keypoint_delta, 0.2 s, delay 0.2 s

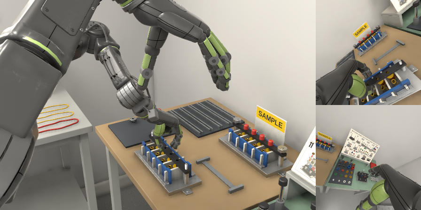R 29 208 522, 0 100 0, 100 0 10, 96, tips 15 -12 123, 21 106 124, 4 106 125, -13 107 122, -28 104 102. L 14 610 983, 2 100 0, -89 2 -46, 26, tips 15 -27 124, 23 -68 126, 6 -67 125, -10 -41 61, -22 -40 55. Base. Camera 1542, -1 43 90, 100 3 0

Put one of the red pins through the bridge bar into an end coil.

R499500500t500500500 L503469571493499503506499497t500501500i500499500m500499500r500500504l500500503 B500500500
